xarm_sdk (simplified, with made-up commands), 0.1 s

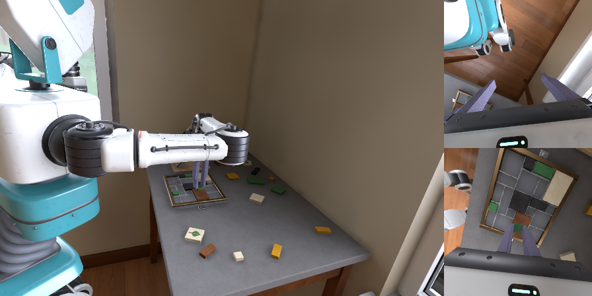R 492 -194 66, -1 0 -100, 92 -39 -1, 23. L 260 240 272, 0 0 -100, 0 100 0, 128. Base. Camera -201 -698 548, 80 48 -35, 54 -84 9
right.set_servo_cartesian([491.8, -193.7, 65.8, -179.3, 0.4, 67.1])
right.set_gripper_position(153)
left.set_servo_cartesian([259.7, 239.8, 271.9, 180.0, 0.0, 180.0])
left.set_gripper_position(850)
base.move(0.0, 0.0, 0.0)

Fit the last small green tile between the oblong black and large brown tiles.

right.set_servo_cartesian([527.5, -170.5, 60.8, -180.4, 0.0, 57.1])
right.set_gripper_position(93)
left.set_servo_cartesian([259.9, 239.9, 272.0, 180.0, -0.1, 180.0])
base.move(0.2, -0.1, 0.0)
